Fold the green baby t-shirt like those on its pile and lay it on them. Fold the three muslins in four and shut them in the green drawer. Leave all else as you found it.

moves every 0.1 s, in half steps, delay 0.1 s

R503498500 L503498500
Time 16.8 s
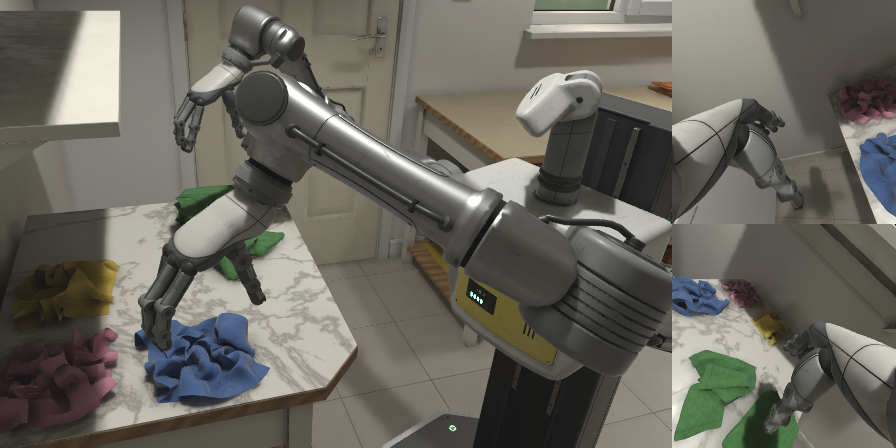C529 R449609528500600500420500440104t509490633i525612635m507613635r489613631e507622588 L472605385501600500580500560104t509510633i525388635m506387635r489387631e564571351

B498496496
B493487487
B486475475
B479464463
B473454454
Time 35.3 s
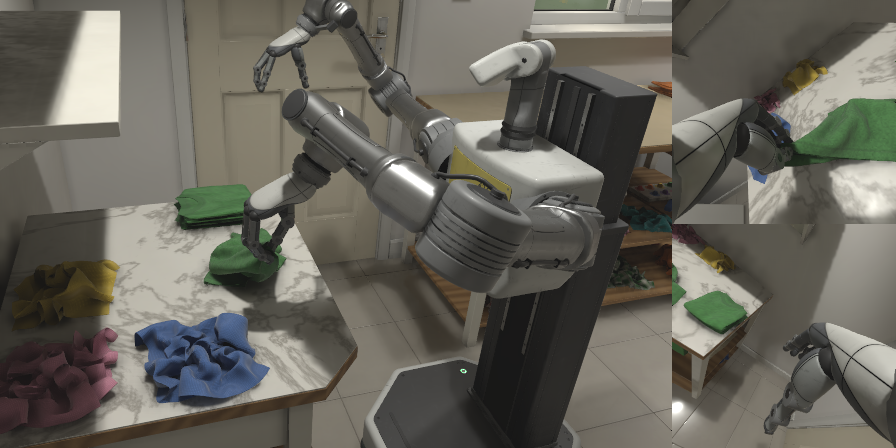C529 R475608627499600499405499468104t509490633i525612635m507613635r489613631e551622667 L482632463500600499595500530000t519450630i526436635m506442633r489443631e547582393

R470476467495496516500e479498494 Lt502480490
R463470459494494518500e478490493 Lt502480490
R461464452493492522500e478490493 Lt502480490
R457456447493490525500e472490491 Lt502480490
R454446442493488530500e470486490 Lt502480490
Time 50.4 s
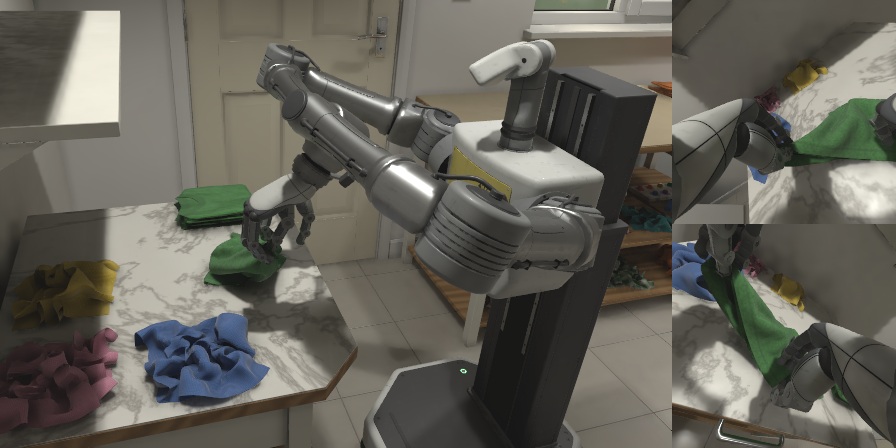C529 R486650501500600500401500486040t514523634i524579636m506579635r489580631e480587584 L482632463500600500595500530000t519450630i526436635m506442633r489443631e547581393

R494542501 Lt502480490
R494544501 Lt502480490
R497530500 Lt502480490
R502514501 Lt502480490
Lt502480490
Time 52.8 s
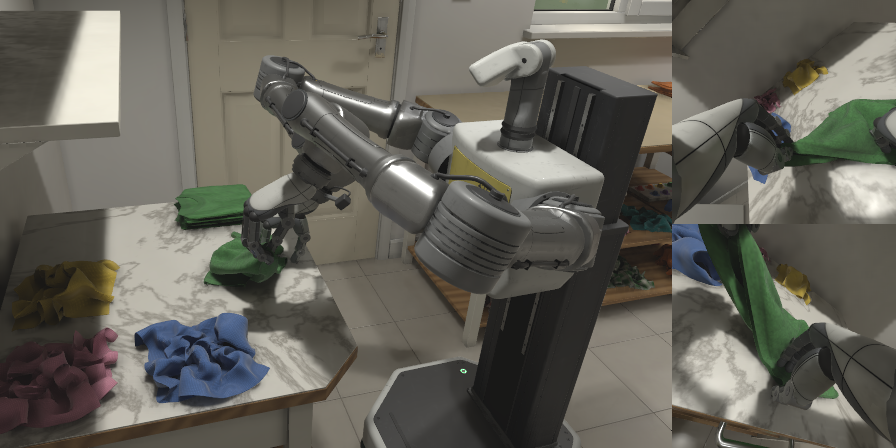C529 R485660501500600501401500486029t515529634i524573635m506574635r489573631e477593583 L482632463500600500595500530000t519450630i526436635m506442633r489443631e547581393

Rt499497501i500501501m500500501 Lt502480490
Rt500501501i500498501m500497501r500497500 Lt502480490
Rt500504500i500497500m500499500r500496500 Lt502480490
Rt501516496i499491497m500495498r500495500 Lt502480490
Rt500501500i500498500m500497500r500499500 Lt502480490
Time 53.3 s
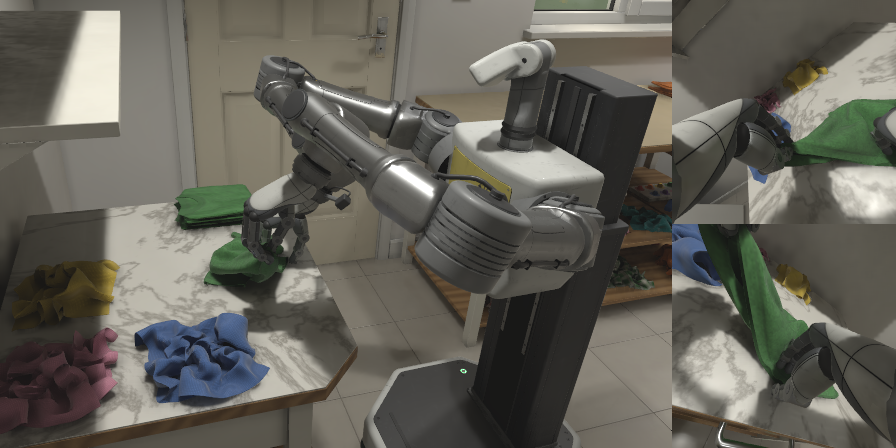C529 R485660501499600500401499486023t515531634i525570636m506571636r489570631e477593583 L482632463500600500595500530000t519450630i526436635m506442633r489443631e547581393

Rt500505499i500496499m500498500r500499500 Lt502480490
R502500501t500512496i500492498m500496499r500497500 Lt502480490
R502502501t503527489i498485495m500492497r500496500 Lt502480490
Rt502524489i498486495m500492497r500496500 Lt502480490
R503502500t501517493r500497500 Lt502480490
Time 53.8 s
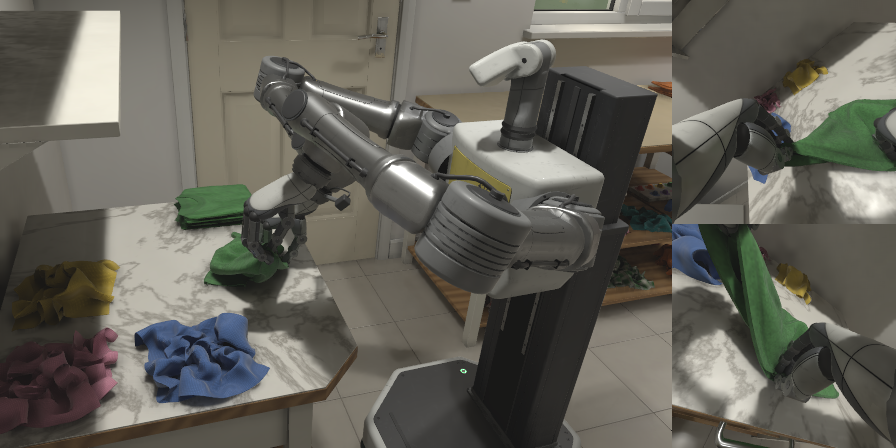C529 R485661501500600501401500486000t518546630i524561633m506565633r489565631e477594583 L482632463500600500595500530000t519450630i526436635m506442633r489443631e547581393

Rt501515494i499489496m500497500r500497500 Lt502480490
Rt500512495i499490497 Lt502480490
Rt500509497m500499501r500497500 Lt502480490
Rt500511496i499489497m500498500 Lt502480490
R500504500t501519491i498485494m500496499r500498500 Lt502480490
Rt502521490i498484494m500495498r500498500 Lt502480490
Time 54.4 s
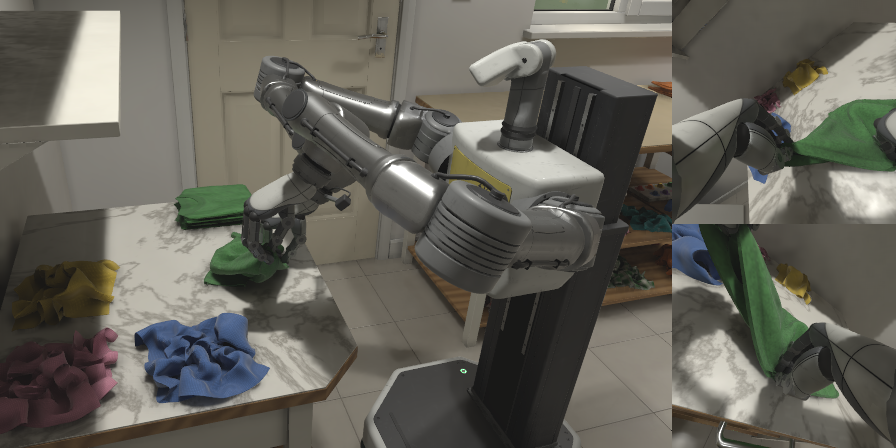C529 R485661501499600500401499486000t518547631i524560634m506560633r489559631e477594583 L482632463500600499595500530000t519450630i526436635m506442633r489443631e547581393

Rt502521489i498484493 Lt502480490
R502504501t502522489 Lt502480490
Rt502522489i498483493r500499500 Lt502480490
Rt502521490m499496499 Lt502480490
Rt502521490r500499500 Lt502480490
Rt502521490m500495498r500498500 Lt502480490
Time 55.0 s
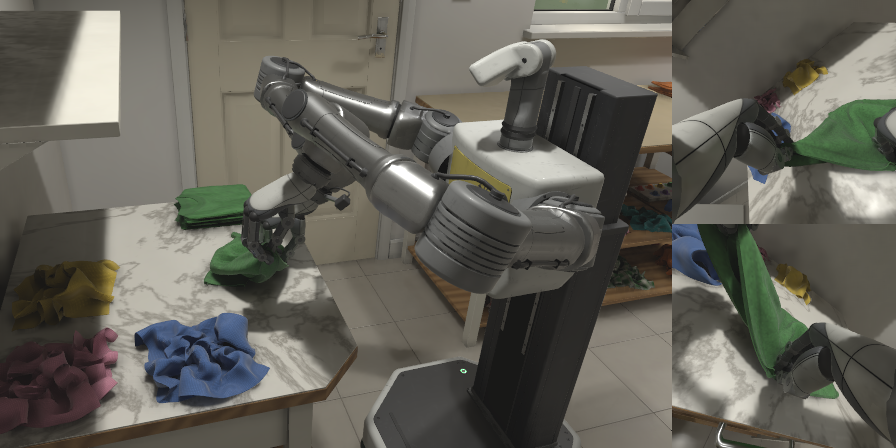C529 R485661501499600500401499486000t519550630i527558634m506558633r489557631e477594583 L482632463500600499595500530000t519450630i526436635m506442633r489443631e547581393

Rt502520490 Lt502480490
R503504500t502520490m500495498 Lt502480490
Rt502520490 Lt502480490
Rt502520490 Lt502480490
R502502501500500500500t502520490i494484494m500494498 Lt502480490
R500498503t502520490r500499500 L502496501t502480490
R498492506499498502500t502521489i494483493 L503494502499500502500t502480490
R494478511500496503500t502522489i495482492m500494497 L505488504499500504500t502480490
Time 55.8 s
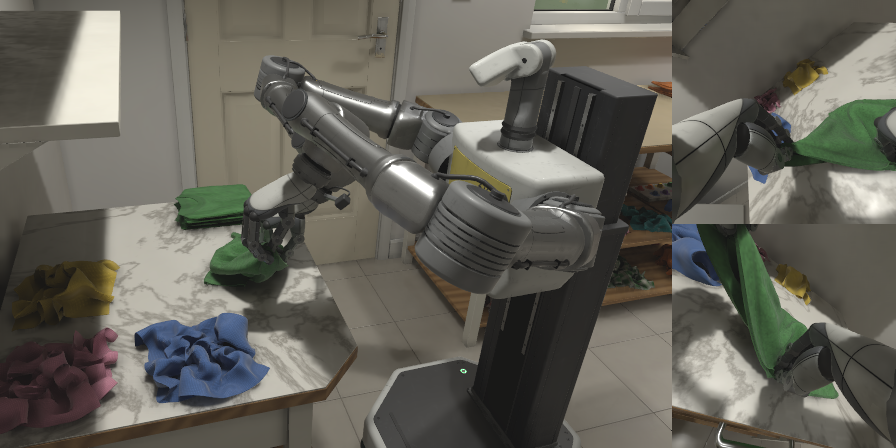C529 R485660501499600500401499486000t519551631i526558635m506557634r489555631e477593583 L482632463500600500595500530000t519450630i526436635m506442633r489443631e547581393

R491462516499496504500t502522489r500499500 L505484506498500506500t502480490
R489450517498496506500t502522489 L508478506500500507500t502480490
R488446519498494509500t502521489i499479491m499494497 L507476508500500507500t502480490
R487446517498494509500t502521489 L505476506498500509500t502480490
R486444515498494509500t502521489 L504474505497500508500t502480490
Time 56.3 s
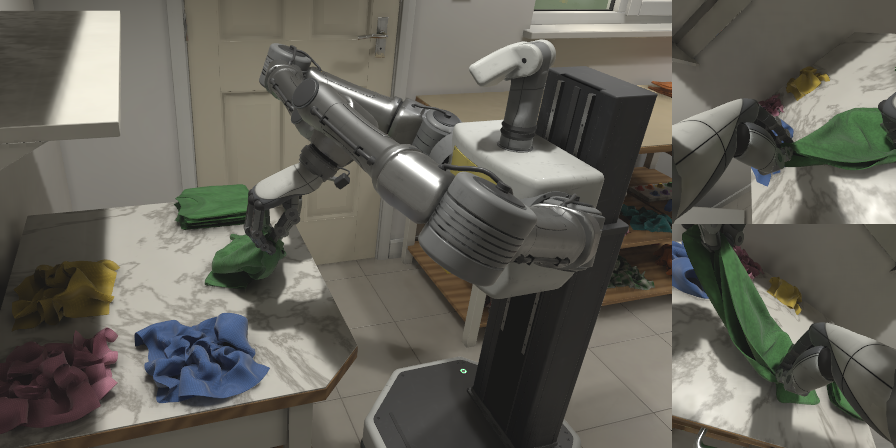C529 R481650505494600499402494482000t519552631i521561636m506556633r489554631e480588590 L483627464495600499595506531000t519450630i526436635m506442634r489443631e548579394

R487444513498494509500t502521490 L505472504496500509500t502480490
R489442511498494509500t502521489 L506470505497500510500t502480490
R490442510497496510500t502521489 L508470503497500510500t502480490
R490442510497496510500t502521489r500499500 L508470503497500510500t502480490
R488442509497496510500t502521489 L505468504497500510500t502480490
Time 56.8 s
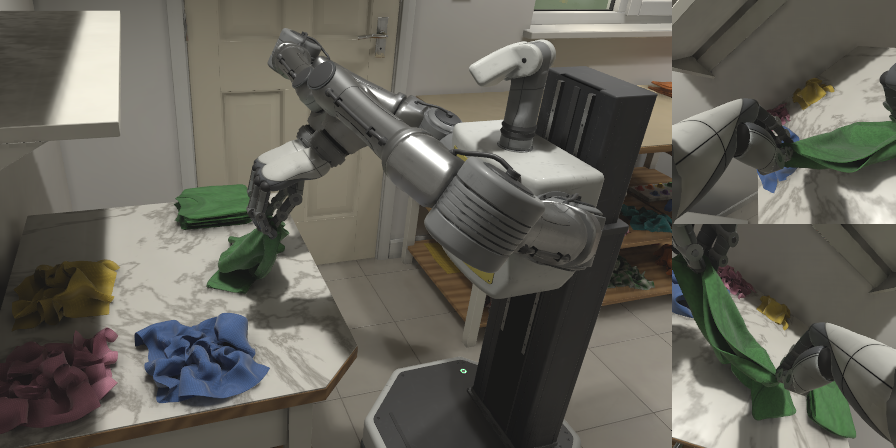C529 R478636508486599496404485477000t519552631i520561636m506556633r489554631e485582599 L483620465486599496594514530000t519450630i526436635m506442634r489443631e550575395

R488442509497496510500t502521489 L505468504496500509500t502480490
R490442507497496510500t502521489 L505466504496500509500t502480490
R491440508497494510500t502521489 L505464504497500510500t502480490
R492442507497494510500t502521489 L506462502497500510500t502480490
R494442505497496510500t502521489 L506462502497500510500t502480490
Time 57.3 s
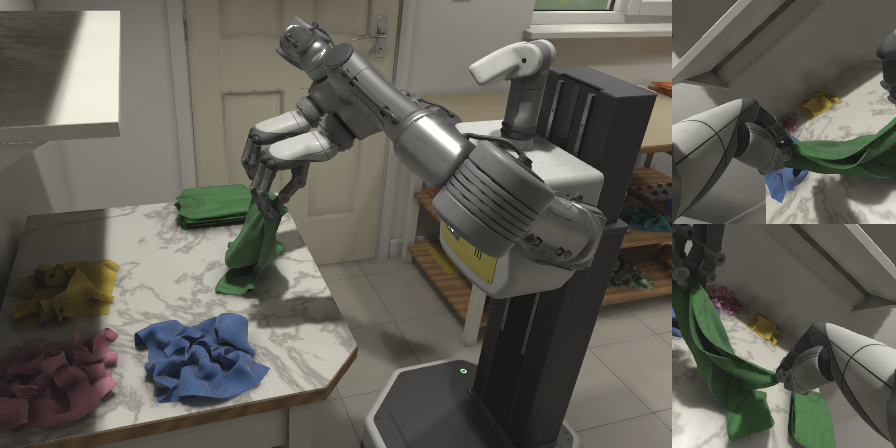C529 R474620510477597493406476474000t519552631i520561636m506556633r489553631e490577605 L484612466477597493592524530000t519450630i526436635m506442634r489443631e551571396

R495442504497496510500t502521489 L503462502497500510500t502480490
R494440505497496510500t502521489 L503460502497500510500t502480490
R495440504496498512500t502521489 L503458502497500510500t502480490
R498442503497498513500t502521489e517480508 L505456504496500512500t502480490
R499442502497500513500t502521489e517478508 L504456501495500514500t502480490i496519492
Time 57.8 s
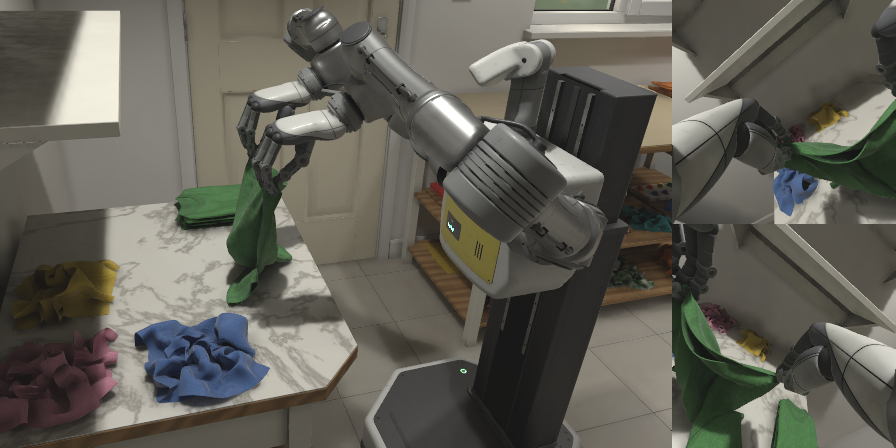C529 R472604511467594489410466472000t519552631i520561636m506556633r489553631e495571609 L484601466468594490590534529000t519450630i526436635m506442634r489443631e555565397

R499442502495500514500t502521489 L504452501495500514500t502480490
R499442502495500514500t502521489 L504450501496500515500t502480490
R498442503496500515500t502521489 L504448501496500515500t502480490
R499440502496500515500t502521489 L504448501495500514500t502480490
R500440500495500514500t502521489 L504446501496500512500t502480490
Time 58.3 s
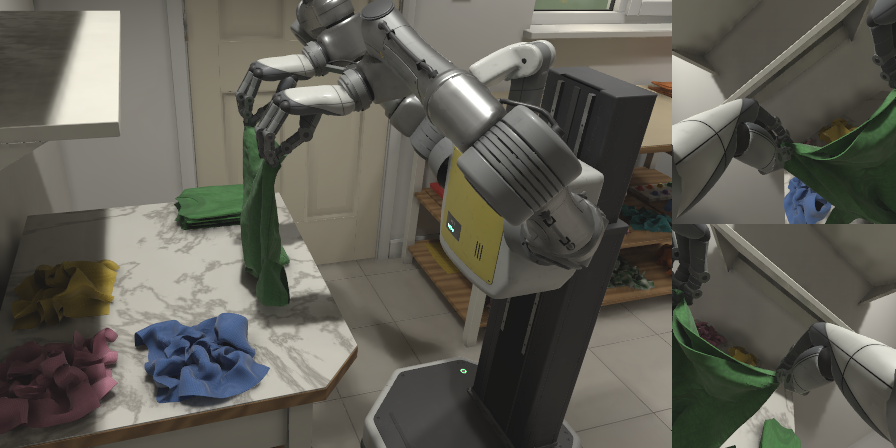C529 R470590512457589486415455473000t519552631i520561636m506556633r489553631e498568611 L484589466457589486585545527000t519450630i526436635m506442634r489443631e557562398

R502440501495500514500t502521489 L503444502496500512500t501480490
R500442503496500512500t502521489 L504444501496500515500t501480490
R502448501497500513500t502521489 L504446501496500515500t501480490
R502456501497500510500t502521489 L504454501497500510500t501480490
R503468500497500508500t502521489 L504468501498500506500t501480490
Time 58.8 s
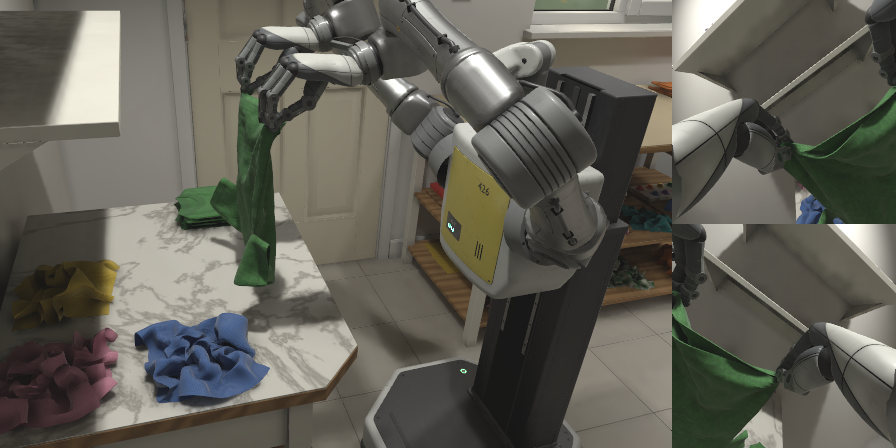C529 R470576512448584483420445474000t519552631i520561636m506556633r489553631e501564611 L484575466448584483580555525000t519450630i526436635m506442634r489443631e561557400

R502480501498500506500t502521489 L502480501499500504500t501480490
R503490500t502521489 Lt501480490m500507497
Rt502521489 L503496500499500502500t501480490
Rt502521489 Lt501480490
Rt502521489 L503498500t502480490r500501500
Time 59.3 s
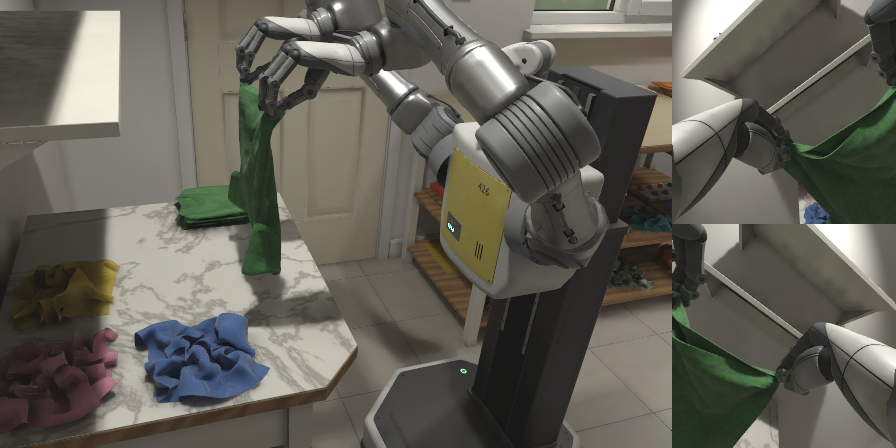C529 R469572512445582482422442475000t519552631i520561636m506555633r489553631e502563611 L484572466446582482578557525000t519450630i526436635m506442634r489443631e562556400

Rt502521489 Lt502480490
Rt502521489 Lt502480490
Rt502521489 Lt502480490
Rt502521489 Lt502480490
Rt502521489 Lt502480490
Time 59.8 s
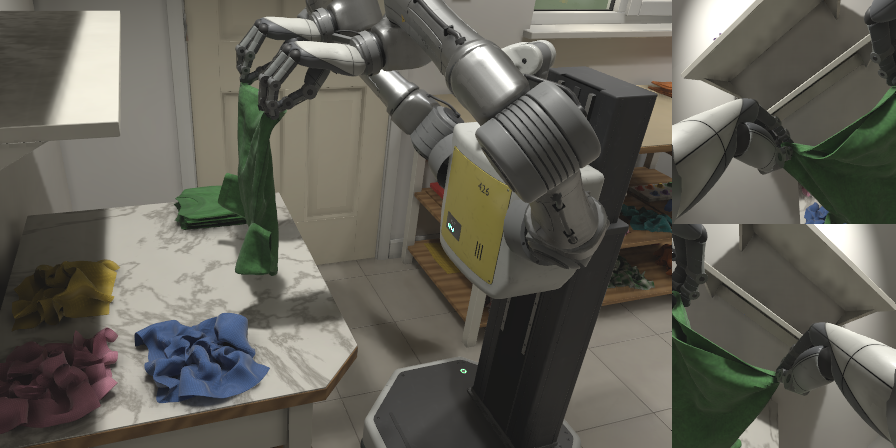C529 R469572512445582482422442475000t519552631i520561636m506555633r489553631e502563611 L484572466446582482578557525000t519449630i526435636m506442634r489444631e562556401

Rt502521489 Lt502480490
Rt502521489 Lt502480490
Rt502521489 Lt502480490
Rt502521489 Lt502480490
Rt502521489 Lt502480490
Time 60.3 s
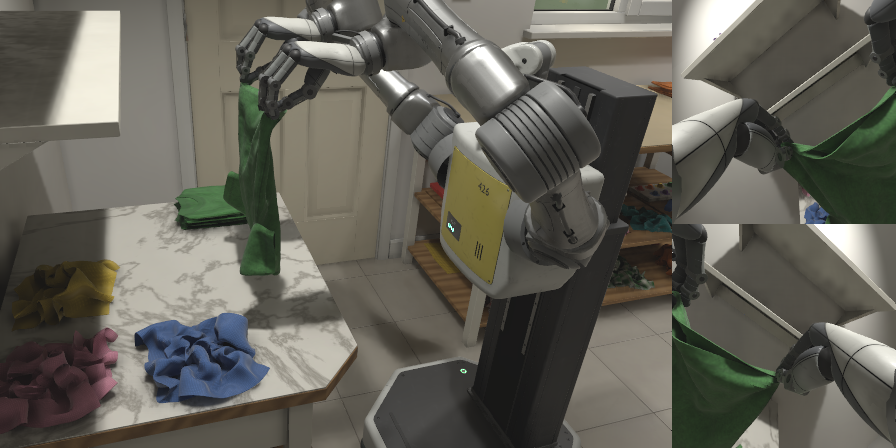C529 R469572512445582482422442475000t519552631i520561636m506555633r489553631e502563611 L484572466446582482578557525000t519449630i526435636m506442634r489444631e562556401

Rt502521489 Lt502480490
Rt502521489 Lt502480490
Rt502521489 Lt502480490
Rt502521489 Lt502480490
Rt502521489 Lt502480490
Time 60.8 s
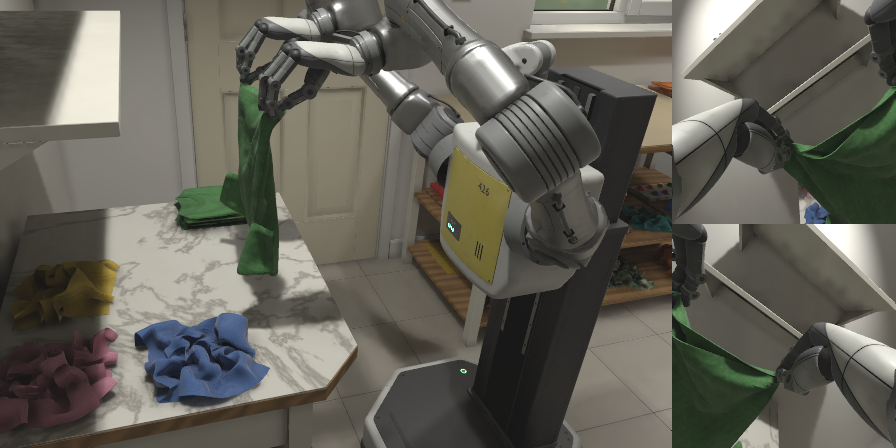C529 R469572512445582482422442475000t519552631i520561636m506556633r489553631e502563611 L484572466446582482578557525000t519449631i526435636m506442634r489444631e562556401

Rt502521489 Lt502480490
Rt502521489 Lt502480490
Rt502521489 Lt502480490
Rt502521489 Lt502480490
Rt502521489 Lt502480490
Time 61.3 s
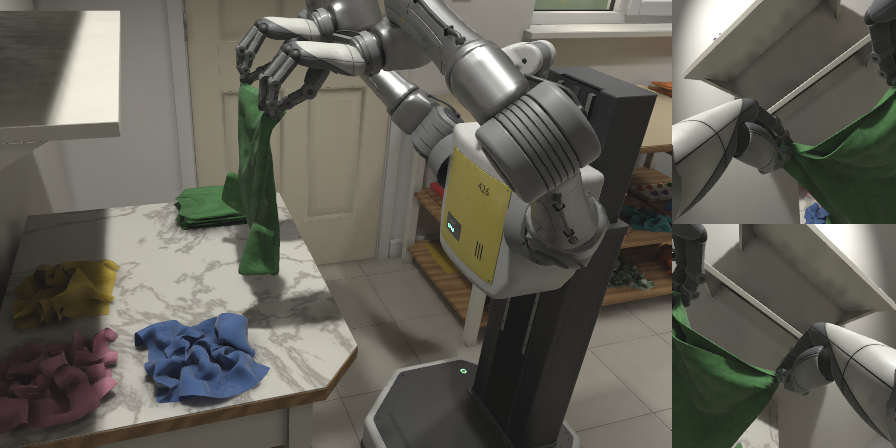C529 R469572512445582482422442475000t519552631i520561636m506556633r489553631e502563611 L484572466446582482578557525000t519449631i526435636m506442634r489444631e562556401

Rt502521489 Lt502480490
R503498500501500498500t502521489 L504498501t502480490
R509498502t502521489 L509498502501500498500t502480490
R516498505502500494500t502521489 L516498505502500494500t502480490
R528496509503500490500t502521489 L530496507503500490500t502480490
R537494514504500485500t502521489 L540496513505500486500t502480490
R548494516506500482500t502521489 L549496515506500482500t502480490e511486506
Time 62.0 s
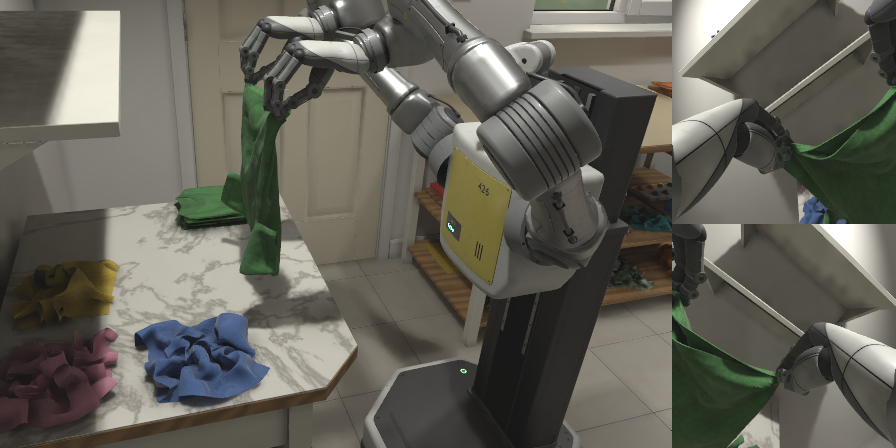C529 R472572513449584483420446474000t519552631i520561636m506556633r489553631e502562611 L487572467449584483580554526000t519449631i526435636m506442634r489444631e562555401

R552494517507500480500t502521489 L552498515506500479500t502480490
R553496516507500480500t502521489 L553498516506500479500t502480490
R552496515509500479500t502521489 L553500516507500480500t502480490
R552496515507500478500t502521489 L551500516509500479500t502480490
R553498516507500478500t502521489e509486494 L553500516507500478500t502480490e516482509
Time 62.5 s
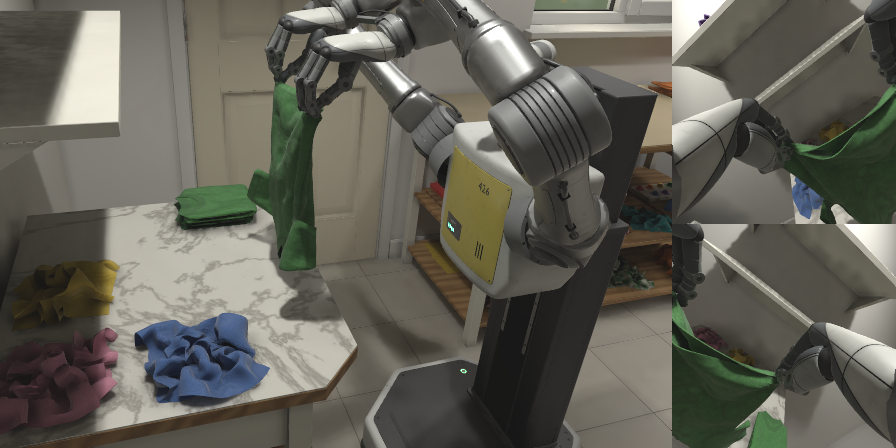C529 R485572517464592488412462472000t519552631i520561636m506556633r489553631e505559611 L500572472463592489588538528000t519450631i526435636m506442634r489444631e565552403

R556500515507500478500t502521489e509484494 L558500517505500476500t502480490e526476509
R563502516508500476500t502521489e518478496 L563502516508500476500t502480490e525480507
R564506511508500476500t502521489e520476497 L564506511508500476500t502480490e529484502
R560510508508500476500t502521489e516480495 L560510508508500476500t502480490e523488500
R552512505509500474500t502521489e512484494 L551514506507500475500t502480490e510498497
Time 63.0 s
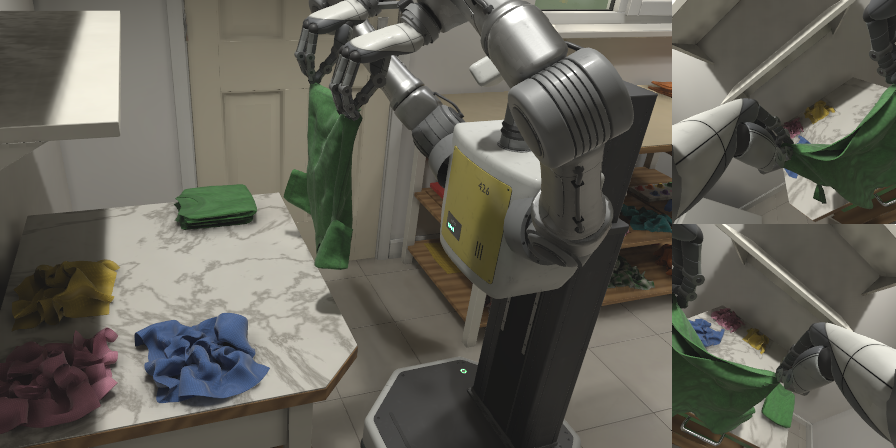C529 R501573522483598495406482470000t519552631i520561636m506556633r489553631e509554611 L516573476483598495594518530000t519450631i526435636m506442634r489444631e571547404

R542516504508500476500t502521489e511488496 L540518503507500475500t502480490
R529524502506500479500t502521489e501496496 L527524501506500479500t502480490
R520532500505500484500t502521489e492506497 L518532499507500485500t502480490i497520492
R514546498504500488500t502521489e485512496 L514544498504500488500t502480489
R510556497503500490500t502521489e483516499 L511554499503500490500t502480489
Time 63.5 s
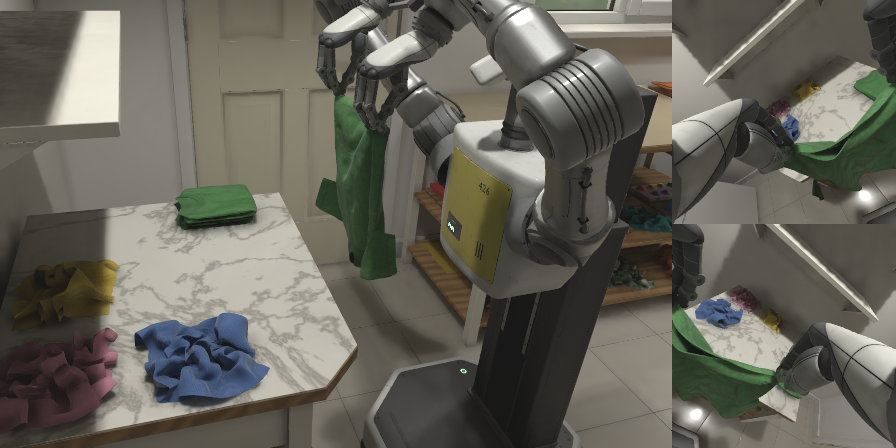C529 R511579523502600501405502469000t519552631i520561636m506555633r489553631e510552610 L526579477501600501595499531000t519450631i526436636m506442634r489444631e572547403

R508562499503500490500t502521489e482518501 L508560499503500490500t502479490
R506562499502500491500t502521489 L506564499503500490500t502480490
R503560500502500494500t502521489 L503562500503500492500t502479490
R501556498502500494500t502521489 L501558498502500494500t502479490
R498554499t502521489 L498554499t502479490
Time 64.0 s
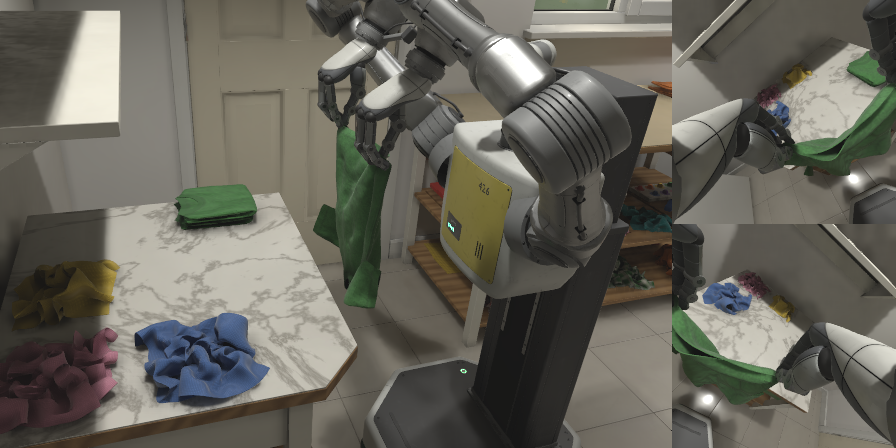C529 R513595522510599503405510470000t519552631i520561636m506555633r489553631e506556610 L527595477510599503595490530000t519450631i527436636m506442634r489444631e568553399

R494552498501500496500t502521489 L494552498502500497500t502479489m500508497r500501500
R494548498t502521489 L492548497502500497500t502479489i494520492
R492542497t502521489e490514500 L492540497t502479489
R495528496501500498500t502521489 L494526498t502479489i495521492m499508496e494508498
R498514499t502521489 L500514500500500500500t502479489
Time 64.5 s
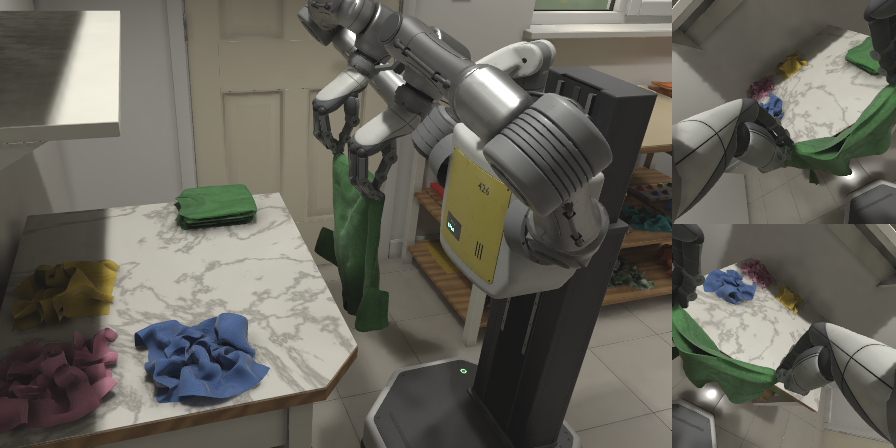C529 R511608522513599504406514470000t519552631i520561636m506555633r489553631e502561610 L526608476513599505594486530000t519449631i525435636m507442635r489445631e564558397

Rt502521489 L503506500t502478489
R502500501t502521489 Lt502478489i497522491
Rt502521489 L500498500t502478489m500508496r500501500
Rt502521489 Lt502478488
Rt502521489 Lt502478488
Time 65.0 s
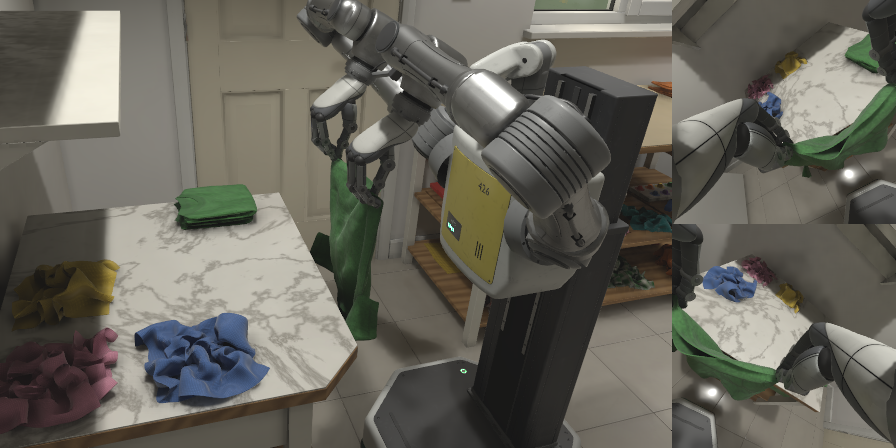C529 R511610521514599505406515470000t519552631i520561636m506555633r489553631e502562610 L525610476513599505594486530000t519450631i525436636m506443634r489445631e563558397

Rt502521489 Lt502478488
Rt502521489 Lt502478489
Rt502521489 Lt502478489
Rt502521489 Lt502478489
Rt502521489 Lt502478488
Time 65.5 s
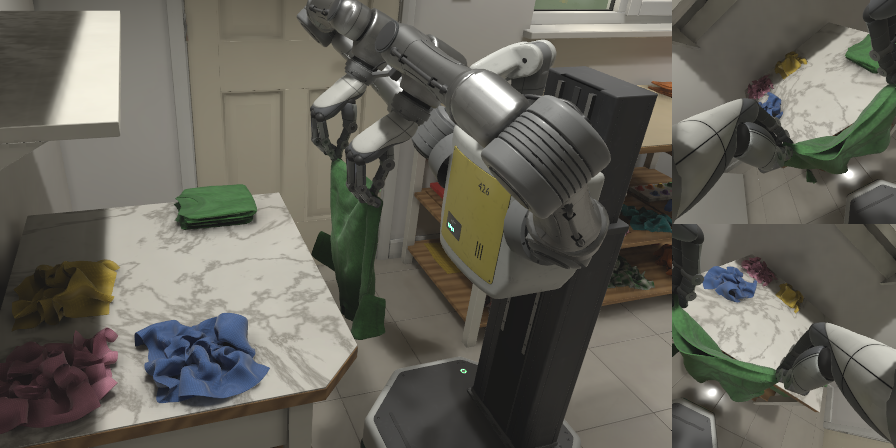C529 R511610521514599505406515470000t519552631i520561636m506555633r489553631e502562610 L525610476513599505594486530000t519450631i525436636m507443634r489446631e563558397

Rt502521489 Lt502478488
Rt502521489 Lt502478488
Rt502521489 Lt502478489
Rt502521489 Lt502478489
Rt502521489 Lt502478489
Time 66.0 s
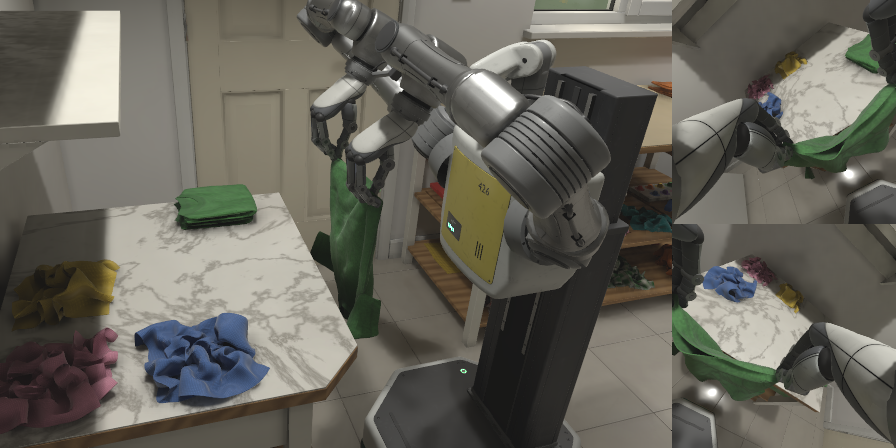C529 R511610521514599505406515470000t519552631i520561636m506555633r489553631e502562610 L525610476513599505594486530000t519450631i525436636m507443634r489446631e563558397

Rt502521489 Lt502478488
Rt502521489 Lt502478488
Rt502521489 Lt502478488
Rt502521489 Lt502478489
Rt502521489 Lt502478489
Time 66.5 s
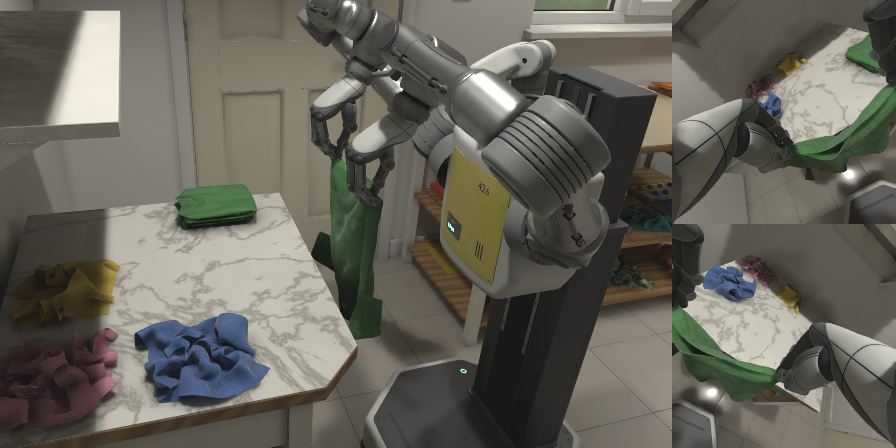C529 R511610521514599505406515470000t519552631i520561636m506555633r489553631e502562610 L525610476513599505594486530000t519450631i525436636m507443634r489446631e563558397

Rt502521489 Lt502478489
Rt502521489 Lt502478488
Rt502521489 Lt502478488
Rt502521489 Lt502478488
Rt502521489 Lt502478489
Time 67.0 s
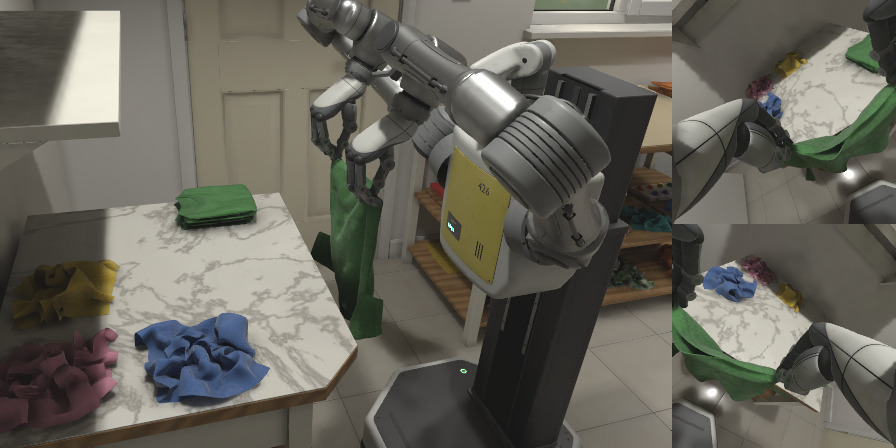C529 R511610521514599505406515470000t519552631i520561636m506555633r489553631e502562610 L525610476513599505594486530000t519450631i525436636m507443634r489446631e563558397

Rt502521489 Lt502478489
Rt502521489 Lt502478489
Rt502521489 Lt502478488
Rt502521489 Lt502478488
Rt502521489 Lt502478488
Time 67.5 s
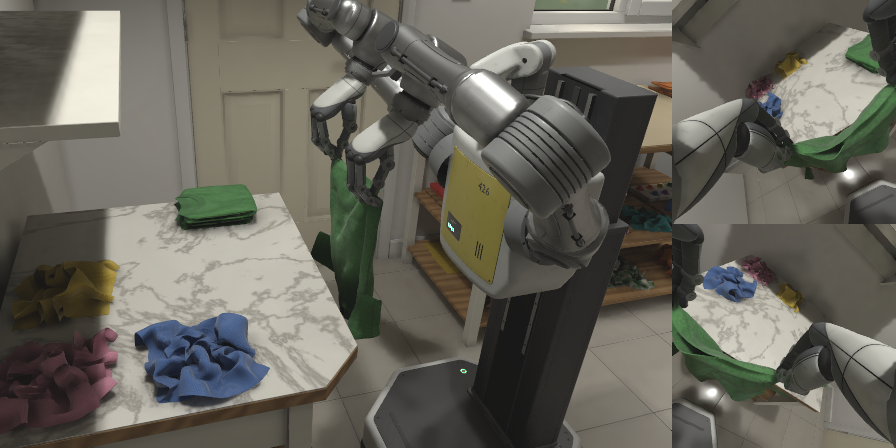C529 R511610521514599505406515470000t519552631i520561636m506555633r489553631e502562610 L525610476513599505594486530000t519450631i525436636m507443634r489446631e563558397

R500500500t502521489 L501500498t502478489
R497502498t502521489 L498502499t502478489
R491506496t502521489 L491506496t502478489
R482512494t502521489 L480512493t502478488
R473518492t502521489 L473518489t502478488
